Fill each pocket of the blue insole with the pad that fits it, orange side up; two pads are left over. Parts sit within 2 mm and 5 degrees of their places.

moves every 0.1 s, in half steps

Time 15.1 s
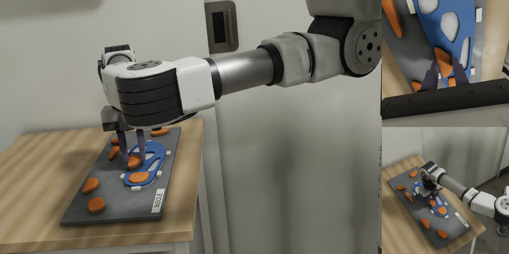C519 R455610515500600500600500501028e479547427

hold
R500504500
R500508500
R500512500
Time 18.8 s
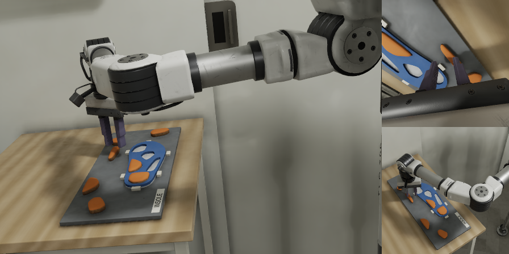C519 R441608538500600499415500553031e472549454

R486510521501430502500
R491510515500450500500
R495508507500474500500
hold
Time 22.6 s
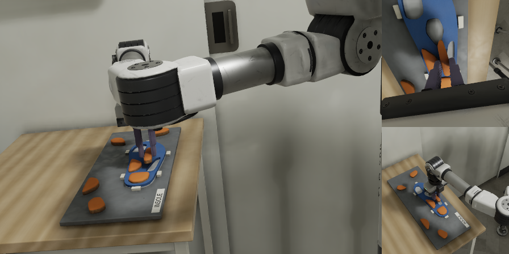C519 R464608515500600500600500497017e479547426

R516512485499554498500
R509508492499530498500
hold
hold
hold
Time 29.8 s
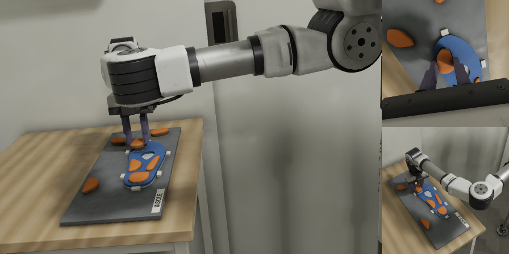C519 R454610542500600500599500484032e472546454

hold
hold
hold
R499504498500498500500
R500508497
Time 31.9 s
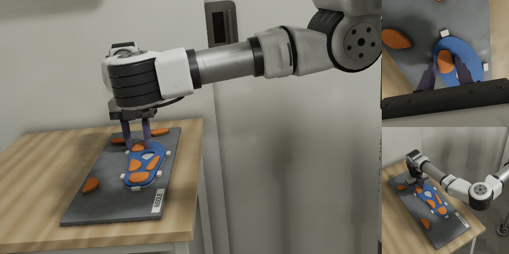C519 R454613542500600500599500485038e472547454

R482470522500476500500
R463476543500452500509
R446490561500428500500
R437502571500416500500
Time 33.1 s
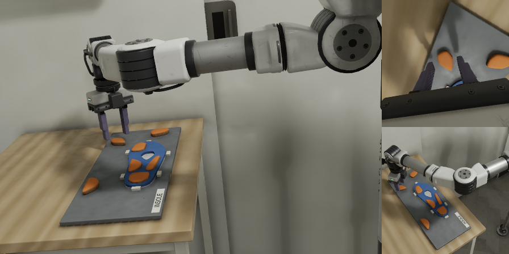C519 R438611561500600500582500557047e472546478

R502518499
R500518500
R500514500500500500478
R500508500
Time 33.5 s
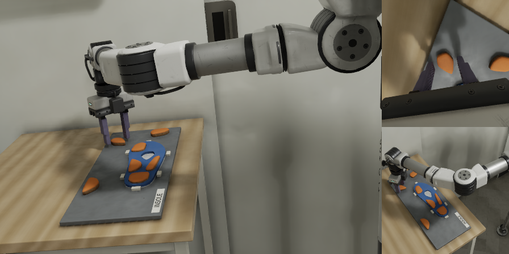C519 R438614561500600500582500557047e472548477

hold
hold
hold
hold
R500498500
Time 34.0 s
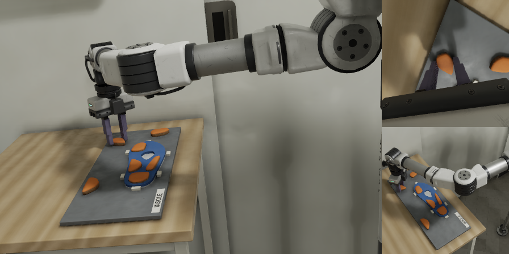C519 R438614561500600500582500557031e472548477

R500486500500500500490
R503472497500502500500
R517468476500518500500
R535472451500538500500
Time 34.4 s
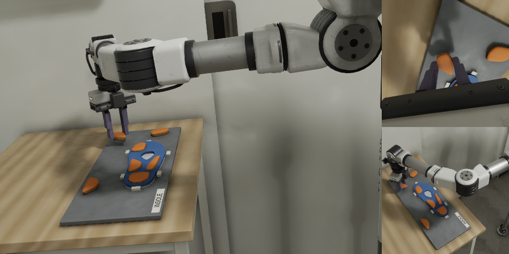C519 R441609557499600500587501549031e472546474

R551480429500556500500
R561488416499568498500e499500403
R566498409499572498500
R565508412499570498500
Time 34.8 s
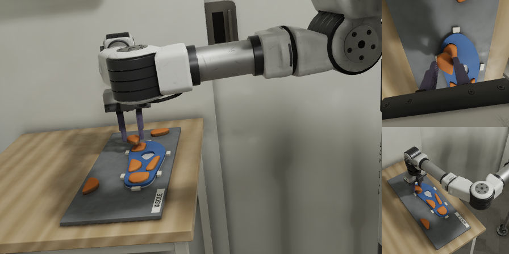C519 R454607539499600501600501501031e472545453

R554516426499558498500
R540520447499542498500
R520514474499524498500
R507506492
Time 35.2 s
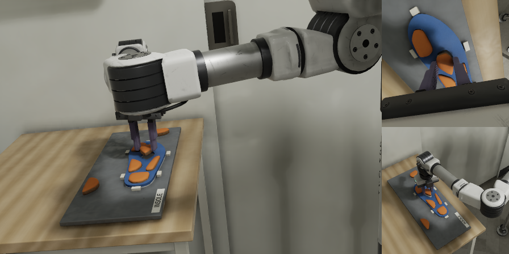C519 R461610530500600500597500474031e474546441

hold
hold
hold
R498504501
R500510503
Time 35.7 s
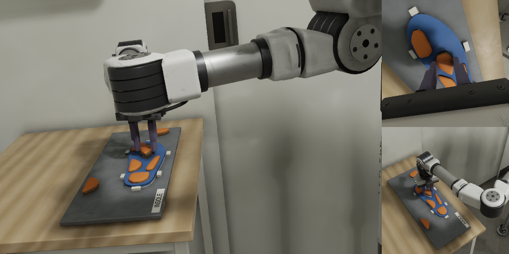C519 R461610530500600500597500475031e474546441

R501512502
R500510500
R500510500
R500510500
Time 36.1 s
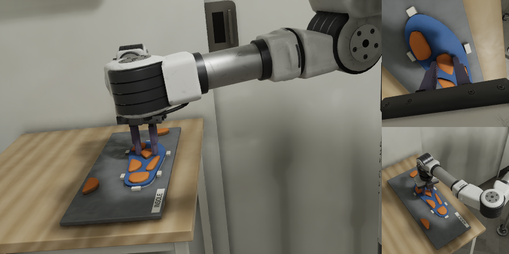C519 R461613530500600500597500475031e474547441

R500508500
hold
hold
R500502500
R500500500500500500510
R500500500500500500506
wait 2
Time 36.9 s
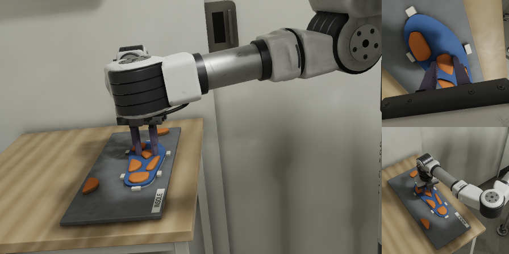C519 R461613530500600500597500475031e474548441

hold
hold
R500498500
R500486500
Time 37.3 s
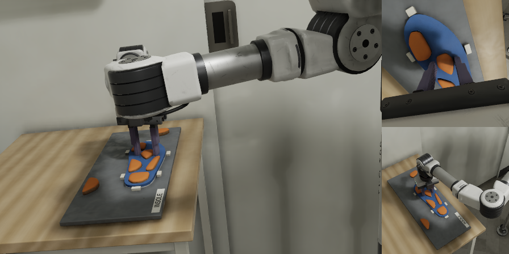C519 R461613530500600500597500475037e474547441

R502468499
R509446492
R520424487500500500540
R528408480498500501540
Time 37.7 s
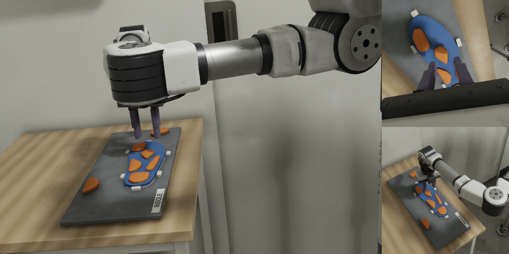C519 R464599528500600500597500475037e475541439

R532404479500500500540e508456478
R529424482499500498540e506472485
R520452487499500498540e504482489
R511480494499500498540e502490496
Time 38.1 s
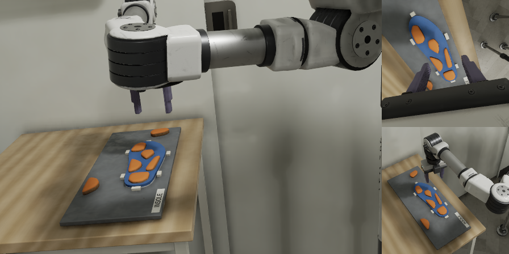C519 R469585525500600500597500475071e476534435

R503494497500500500540
R500500500500500500531
R500500500
hold
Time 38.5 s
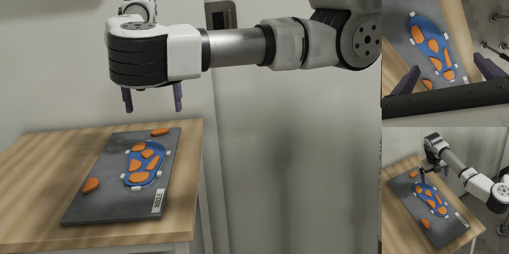C519 R469584525500600500597500475110e476534435

hold
hold
hold
hold
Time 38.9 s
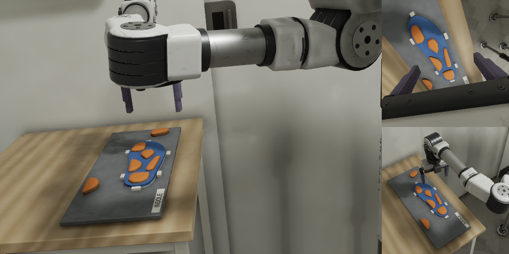C519 R469584525500600500597500475110e476534435

hold
hold
hold
hold
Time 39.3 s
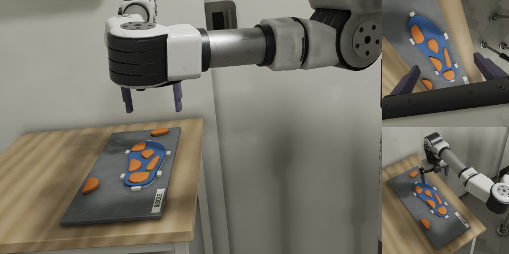C519 R469584525500600500597500475110e476534435

done
